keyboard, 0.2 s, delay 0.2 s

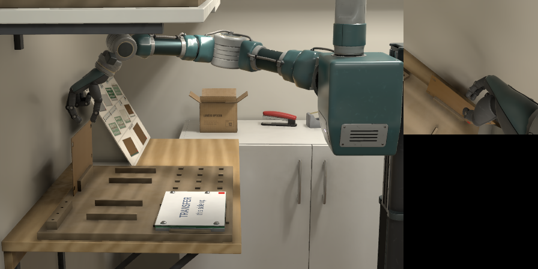R -321 368 1802, 1 100 -1, -100 1 -3, 24, tips 15 27 124, 23 66 125, 6 67 125, -10 40 66, -21 39 60. Base. Camera 571, 0 23 97, 100 1 0

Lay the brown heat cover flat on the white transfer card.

> f1
